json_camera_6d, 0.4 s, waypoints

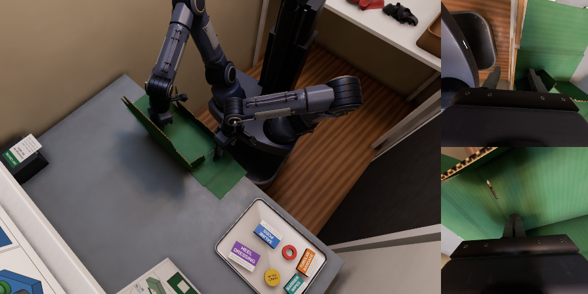R -237 -88 1061, -17 48 86, 48 81 -35, 2. L 21 2 1017, -10 50 86, -68 59 -42, 60. Base. Camera 947, 0 -41 -91
{"right": {"position": [-0.237, -0.088, 1.061], "rotation": [0.862, -0.349, 0.367, 0.476, 0.807, -0.349], "gripper": 0.002}, "left": {"position": [0.021, 0.002, 1.017], "rotation": [0.722, 0.633, -0.281, -0.685, 0.594, -0.422], "gripper": 0.060}, "base": [0.000, 0.000, 0.000]}

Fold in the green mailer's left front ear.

{"right": {"position": [-0.238, -0.084, 1.072], "rotation": [0.862, -0.359, 0.358, 0.482, 0.798, -0.360], "gripper": 0.000}, "left": {"position": [-0.030, -0.033, 1.022], "rotation": [0.722, 0.631, -0.283, -0.692, 0.653, -0.309], "gripper": 0.019}, "base": [0.000, 0.000, -0.001]}
